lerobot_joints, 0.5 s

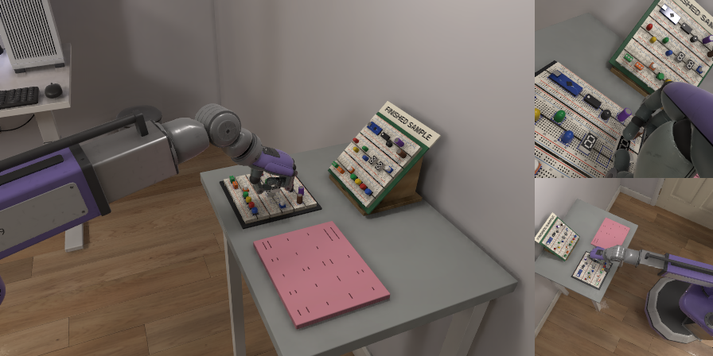R joints -30 96 103 -7 -56 17, 659 357 845, 3 8 -100, 96 29 5, 0, tips 17 33 104, 18 61 104, 7 34 78, -8 30 70, -17 31 62. Torso joints 480. Camera 597 -387 1379, 5 83 -56, 100 -7 -1
{"j1.pos": -30.4, "j2.pos": 95.8, "j3.pos": 102.8, "j4.pos": -6.9, "j5.pos": -56.1, "j6.pos": 16.7, "grip.pos": 0, "thumb_x.pos": 17.5, "thumb_y.pos": 33.2, "thumb_z.pos": 103.8, "index_x.pos": 18.5, "index_y.pos": 60.9, "index_z.pos": 104.5, "middle_x.pos": 6.6, "middle_y.pos": 33.7, "middle_z.pos": 77.9, "ring_x.pos": -8.5, "ring_y.pos": 29.9, "ring_z.pos": 70.2, "little_x.pos": -17.2, "little_y.pos": 31.2, "little_z.pos": 62.3, "t1.pos": 480.0}

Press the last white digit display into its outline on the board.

{"j1.pos": -30.5, "j2.pos": 93.8, "j3.pos": 99.7, "j4.pos": -7.0, "j5.pos": -53.5, "j6.pos": 17.1, "grip.pos": 0, "thumb_x.pos": 17.7, "thumb_y.pos": 34.7, "thumb_z.pos": 102.4, "index_x.pos": 19.5, "index_y.pos": 57.5, "index_z.pos": 102.2, "middle_x.pos": 6.6, "middle_y.pos": 33.5, "middle_z.pos": 77.7, "ring_x.pos": -8.8, "ring_y.pos": 29.8, "ring_z.pos": 69.1, "little_x.pos": -16.2, "little_y.pos": 31.6, "little_z.pos": 63.2, "t1.pos": 480.0}
